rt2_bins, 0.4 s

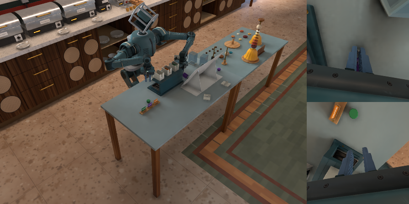R 391 -305 182, 1 -1 -100, -71 -70 0, 22. L 391 169 17, -1 0 -100, 22 98 -1, 7. Base. Camera 1575 -1440 1362, -53 53 -66, 72 69 -2

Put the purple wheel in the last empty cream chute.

0 128 128 128 128 128 128 203 128 128 147 127 128 128 254 128 128 128
